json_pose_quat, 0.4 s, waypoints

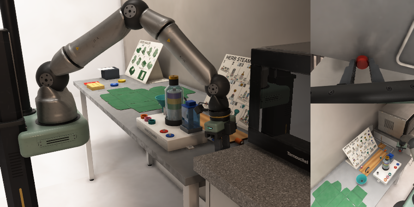R 478 -436 32, 4 -10 -99, 94 33 1, 27. Base. Camera -117 -1217 491, 40 87 -28, 90 -43 -4
{"arm": {"position": [0.478, -0.436, 0.032], "rotation": [0.047, 0.576, 0.815, -0.030], "gripper": 0.027}, "base": [0.000, 0.000, 0.000]}

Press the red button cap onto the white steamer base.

{"arm": {"position": [0.451, -0.399, 0.086], "rotation": [0.046, 0.501, 0.864, -0.026], "gripper": 0.015}, "base": [0.000, -0.001, 0.000]}
